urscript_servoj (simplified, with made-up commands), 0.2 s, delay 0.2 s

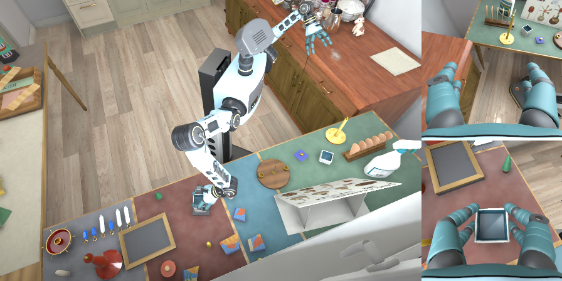R joints 16 130 -71 132 81 -73 -101, 58 -540 112, -62 -32 -72, -47 88 1, 40, tips 19 -28 131, 19 28 131, -19 34 132, -19 -34 132. L joints -38 50 88 120 -71 102 -118, 299 466 329, 62 -36 -70, -50 -87 0, 112, tips 19 66 131, 19 -66 131, -19 -66 131, -19 66 131. Torso joints 737. Base. Camera 367 -823 1233, -30 45 -84, 88 47 -7
right: servoj([0.2866, 2.2628, -1.2420, 2.3122, 1.4102, -1.2824, -1.7549])
right: rq_move(165)
right: set_thumb([0.019, -0.028, 0.131])
right: set_index([0.019, 0.028, 0.131])
right: set_middle([-0.019, 0.034, 0.132])
right: set_ring([-0.019, -0.034, 0.132])
left: servoj([-0.6656, 0.8644, 1.5426, 2.0995, -1.2449, 1.7766, -2.0656])
left: rq_move(0)
left: set_thumb([0.019, 0.066, 0.131])
left: set_index([0.019, -0.066, 0.131])
left: set_middle([-0.019, -0.066, 0.131])
left: set_ring([-0.019, 0.066, 0.131])
set_torso([0.737])
set_base([0.000, 0.000, 0.0000])

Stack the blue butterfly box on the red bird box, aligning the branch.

right: servoj([0.2860, 2.2602, -1.2433, 2.3094, 1.4106, -1.2806, -1.7575])
right: rq_move(58)
right: set_thumb([0.019, -0.054, 0.131])
right: set_index([0.019, 0.054, 0.131])
right: set_middle([-0.019, 0.015, 0.130])
right: set_ring([-0.019, -0.016, 0.130])
left: servoj([-0.6655, 0.8647, 1.5433, 2.1002, -1.2444, 1.7769, -2.0647])
set_base([0.000, 0.000, 0.0001])
